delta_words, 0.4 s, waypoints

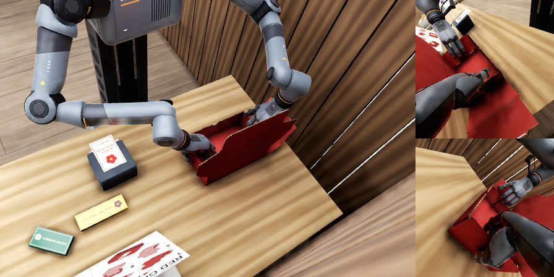R 110 1008 545, 16 96 -21, 86 -3 51, 41, tips 17 22 124, 27 80 125, 6 79 125, -15 73 121. L 354 978 693, 29 94 16, 81 -33 49, 0, tips 67 -95 79, 27 -81 105, 6 -85 111, -16 -79 106. Base. Camera 1055, 12 84 52, 99 -14 0

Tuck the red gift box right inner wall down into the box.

R left 1 down 5 near 10 tipnear 10 cw 1 tipright 8 close 9t500504499i499493499m500497499r500498500 L right 2 down 15 away 4 tipaway 3 tipright 1t500500500i500498500m500500500r500494503 B500500500
